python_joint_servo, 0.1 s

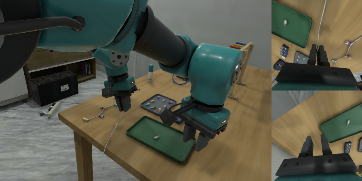R joints -5 65 52 -22 66 14, 829 -223 881, 2 0 -100, -1 100 0, 26. L joints -14 64 66 -11 44 48, 797 44 841, 14 -25 -96, -45 85 -29, 8. Camera 493 -392 1172, 56 70 -45, 80 -59 8
right.servo_j([-0.091, 1.128, 0.899, -0.387, 1.154, 0.245])
right.gripper.move(0.026)
left.servo_j([-0.245, 1.118, 1.153, -0.185, 0.765, 0.838])
left.gripper.move(0.008)

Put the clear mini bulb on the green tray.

right.servo_j([-0.091, 1.125, 0.902, -0.388, 1.154, 0.246])
left.servo_j([-0.265, 1.165, 1.088, -0.298, 0.879, 1.046])
left.gripper.move(0.000)
